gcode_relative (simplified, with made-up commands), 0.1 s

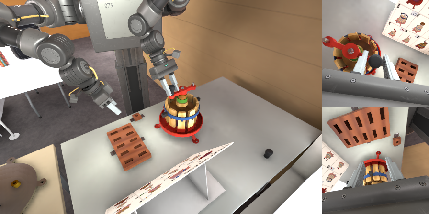R 459 -112 223, -11 41 -91, -97 -26 0, 50. L 457 133 256, 46 27 -85, 50 -87 0, 35. Base. Camera 1011 -44 669, -74 16 -65, 24 97 -3

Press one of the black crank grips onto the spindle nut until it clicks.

T2 G91 G1 X-0.3 Y0.5 Z6.5 A0.0 B0.0 C0.0 S41.4
